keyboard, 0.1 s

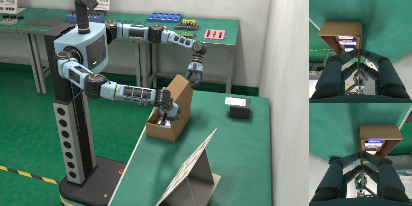R 67 1002 1491, 23 80 56, -93 0 38, 0, tips 18 -4 129, 19 8 130, -19 10 129, -19 -2 128. L 187 1002 1783, -23 80 -56, 93 0 -37, 0, tips 19 4 129, 19 -8 129, -19 -9 130, -19 3 127. Base. Camera 1193, -1 53 85, 100 2 0

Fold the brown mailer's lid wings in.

R> a4 w3 e6 L> a5 q6
